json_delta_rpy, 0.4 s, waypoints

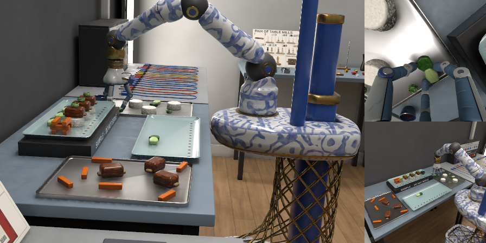R 595 -10 21, 0 1 -100, 94 33 0, 39, tips 0 -28 146, 23 14 146, -24 14 146. Base. Camera 290 1780 450, 3 -97 -26, -100 -4 5

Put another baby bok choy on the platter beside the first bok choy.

{"arm": {"position": {"x": 0.1, "y": 0.1, "z": 10.9}, "grip": 0.12, "thumb": {"thumb_x": 0.0, "thumb_y": 7.2, "thumb_z": -2.2}, "index": {"index_x": -8.8, "index_y": -6.1, "index_z": -3.5}, "middle": {"middle_x": 6.5, "middle_y": -3.0, "middle_z": -1.9}}, "base": {"forward": 0.0, "left": 0.1, "turn_left": 0.0}}
